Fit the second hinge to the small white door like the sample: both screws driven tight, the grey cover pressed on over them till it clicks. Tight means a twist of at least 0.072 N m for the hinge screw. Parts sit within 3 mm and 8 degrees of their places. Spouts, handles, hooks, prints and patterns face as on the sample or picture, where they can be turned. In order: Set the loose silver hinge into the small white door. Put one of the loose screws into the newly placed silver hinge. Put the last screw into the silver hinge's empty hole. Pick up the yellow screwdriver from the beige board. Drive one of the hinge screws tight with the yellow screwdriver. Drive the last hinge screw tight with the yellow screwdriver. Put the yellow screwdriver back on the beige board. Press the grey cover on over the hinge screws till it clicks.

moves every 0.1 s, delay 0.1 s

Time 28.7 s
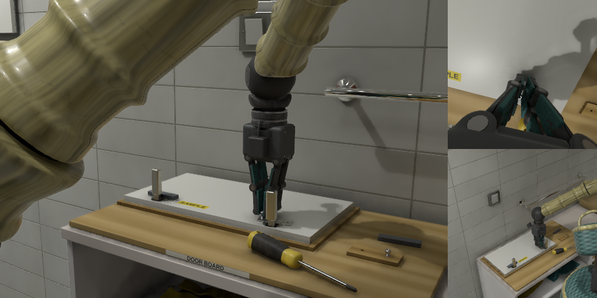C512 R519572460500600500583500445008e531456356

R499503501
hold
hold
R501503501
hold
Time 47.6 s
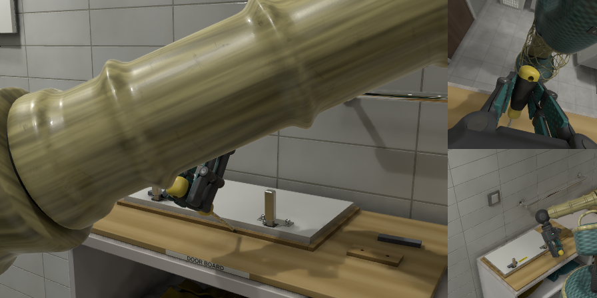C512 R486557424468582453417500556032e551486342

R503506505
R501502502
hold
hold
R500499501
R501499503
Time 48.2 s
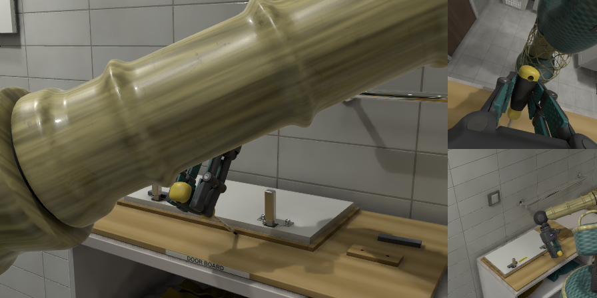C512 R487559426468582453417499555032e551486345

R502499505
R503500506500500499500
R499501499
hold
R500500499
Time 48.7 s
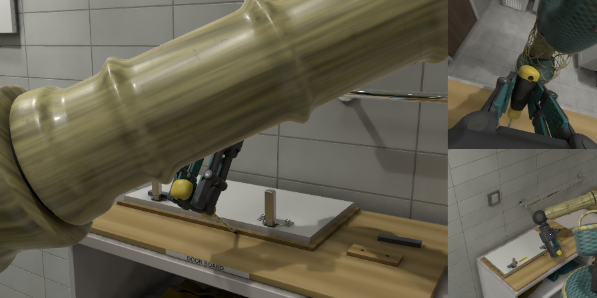C512 R487559427468582452417500555032e551486346

hold
hold
hold
R502495504503500498500
R504490508506500496500
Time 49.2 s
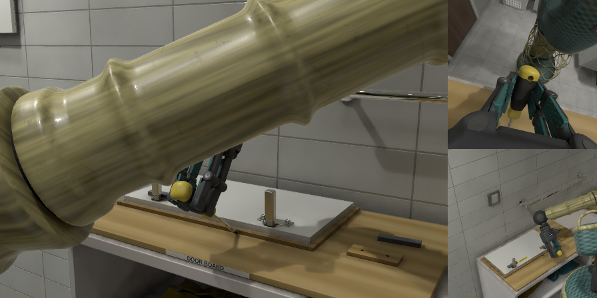C512 R488559426468582452416500555032e551486346

R506486511509500495500
R508484513510500494500
R510483516511500493500
R510484519512500492500
R512485522513500492500
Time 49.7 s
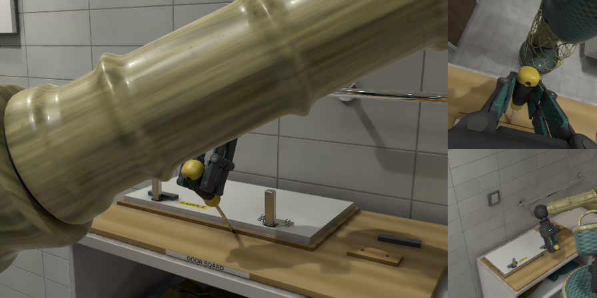C512 R491552432476591465417500555032e549482342

R515487523513500492500
R516490524512500492500
R515494523512500492500
R513498521511500492500e500501499
R513500519510500493500
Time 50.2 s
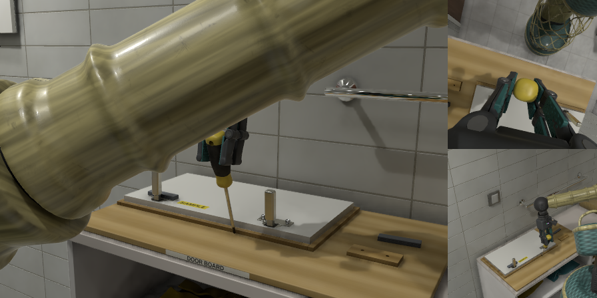C512 R499544443490599486417500555032e547478340

R512502517509500495500
R509504514508500495500
R505504508
hold
R500504501
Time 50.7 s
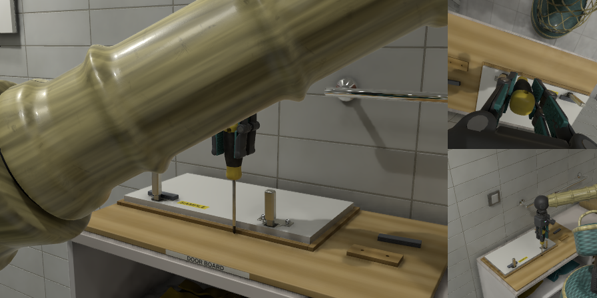C512 R504543451500600500416500555032e547478339

hold
R500503500500500500490
R500496500500500500490
R500488500500500500490
R502482503
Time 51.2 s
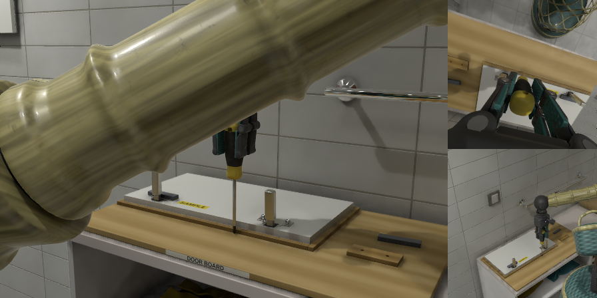C512 R504542451500600500416500555031e547478339

R507481508
R518487519
R528493528e499499518
R530497531e500501521
R528497529
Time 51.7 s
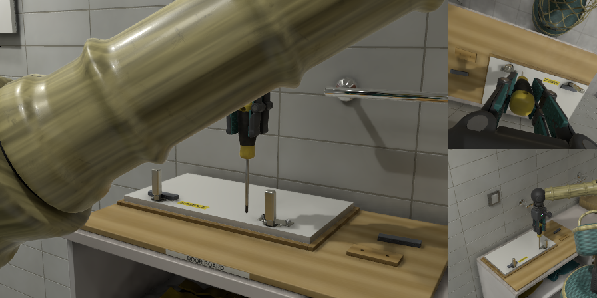C512 R512535459500600500416500555031e545475344

R520497520
R511498512
R505500505
hold
hold
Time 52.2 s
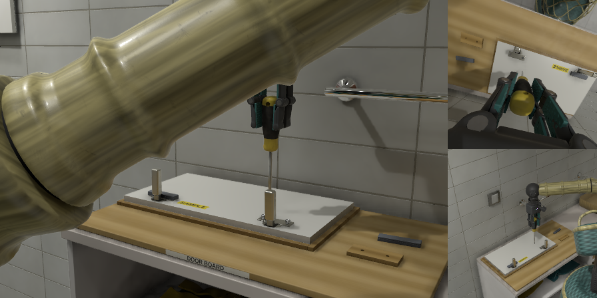C512 R521534468500600500416500555031e545475350

hold
hold
hold
R498499495500491500500
R496500488500482500500
R494500479500478500500
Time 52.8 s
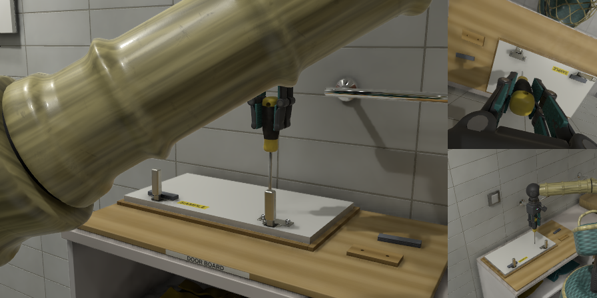C512 R521534467500600500412500547031e545475350

R492501475500478500500
R493501478500479500500e508514483
R495500485499480500500
R498500492499487500500
hold
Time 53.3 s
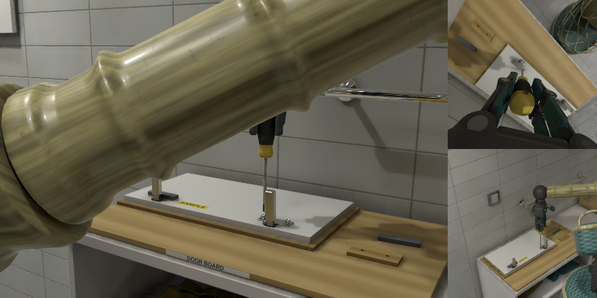C512 R518535456500600500401500511031e549481341

hold
hold
R499504501500502500500
R499508500500505500500
R499506500500514500500
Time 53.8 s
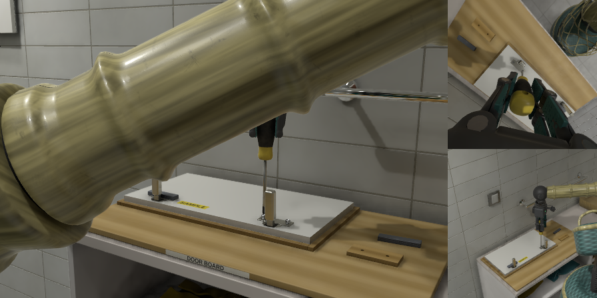C512 R518536456500600500401500511031e549481340

R499503500500525500500
R499503500500537501500e496494500
R498503501500545501500
R498503501500549501500
R498503501500550500500e494488500
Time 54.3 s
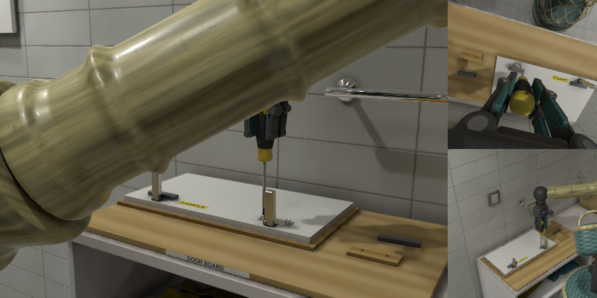C512 R517536456500600500425500566031e547478340

R498503501500550501500
R499503501500549501500
R499503501500542501500
R499503501499532500500e495492501
R500503501499518500500
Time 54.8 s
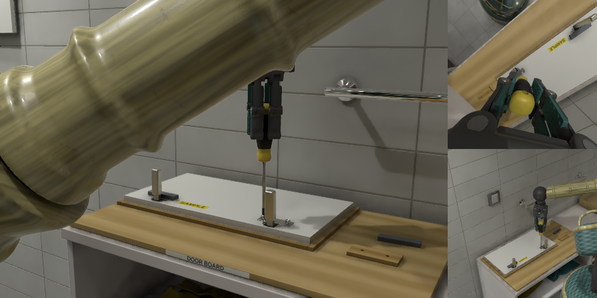C512 R517536456500600500499500600031e543470339

hold
R500503500500501501500
hold
R499503500500502500500
R499503501500512500500
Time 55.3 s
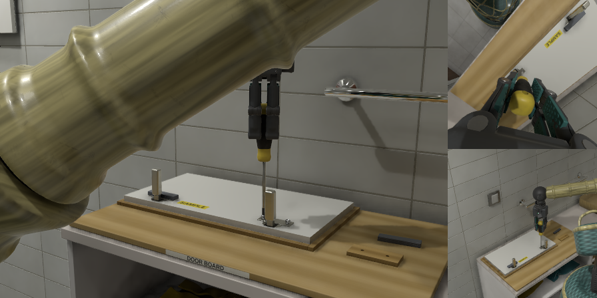C512 R517536456500600500510500599031e542469339

R499502502500524501500
R500502502500538501500
R500502502500549501500e488483502
R499502502500554500500
R500502502500554500500e485479502
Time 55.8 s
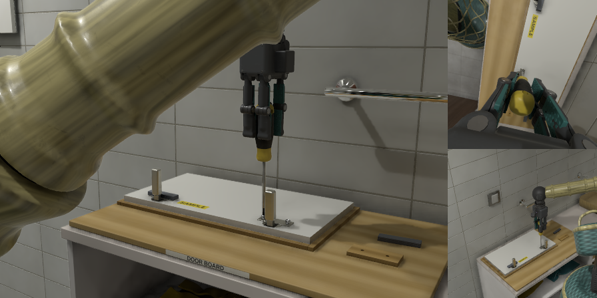C512 R517536457500600500567500575031e538463340

R500502502500555500500
R501502501500555501500e481477503
R500502501500556500500
R500503501500556500500e476475505
R500503501500555500500
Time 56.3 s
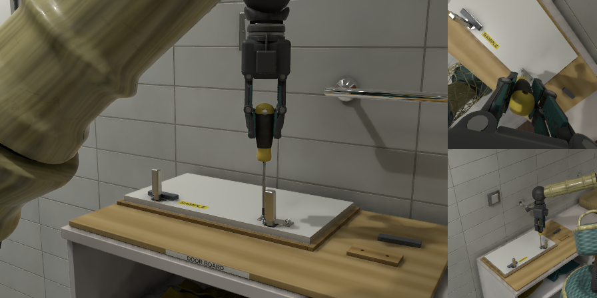C512 R517536458500600500598500482031e527450342

R501503500500555501500e472474507
R501503500500555501500
R501503500500555501500e467473510
R500503500500555500500e465473512
R500503500500553500500
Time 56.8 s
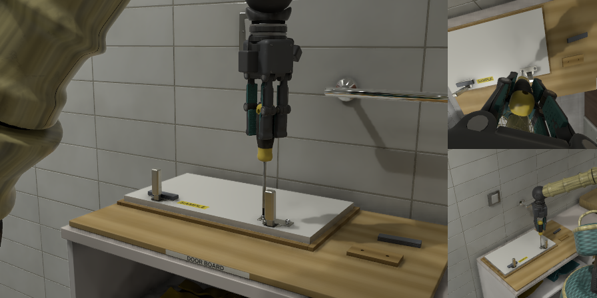C512 R518536458500600500537500407031e511436346

R500503499500545500500e467479513
R500503500500533500500
R501503500500518500500
hold
hold
